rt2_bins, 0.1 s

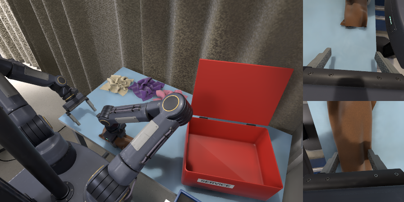R 304 -14 21, 13 0 -99, 99 1 13, 69. L 308 214 54, 0 -67 -75, -100 -1 0, 108. Base. Camera -66 -451 868, 59 38 -72, 54 -84 0

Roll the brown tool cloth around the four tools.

0 128 128 128 129 127 128 102 128 128 128 128 128 128 5 128 128 128
